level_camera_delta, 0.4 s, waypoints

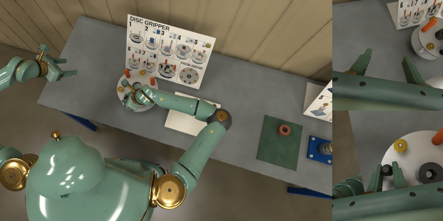R -178 1007 349, -56 80 22, 37 0 93, 20. L -414 898 457, 47 76 45, 69 1 -73, 66. Base. Camera 2007, 1 96 28, 100 -1 0

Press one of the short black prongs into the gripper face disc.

R498507500500500500491 L500501501500500500500 B500501500
